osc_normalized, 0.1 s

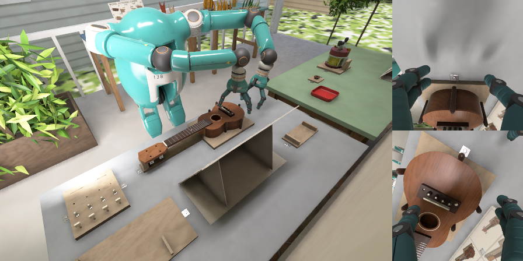R 464 189 110, 0 0 -100, 81 59 0, 126, tips 0 -73 146, 12 73 147, -12 72 147. L 427 344 56, 1 -28 -96, 100 5 -1, 89, tips 0 54 145, 12 -53 147, -12 -53 147. Base. Camera 995 -347 646, -63 38 -68, 54 84 -3

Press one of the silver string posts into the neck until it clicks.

[0.002, -0.022, 0.022, 0.000, 0.000, 0.007, -1.00, 0.000, 0.029, -0.002, 0.000, -0.028, 0.002, 0.000, -0.028, 0.001, 0.000, 0.000, 0.000, 0.000, 0.000, 0.000, -0.42, 0.000, 0.000, 0.000, 0.000, 0.000, 0.000, 0.000, 0.000, 0.000, 0.000, 0.000, 0.000]
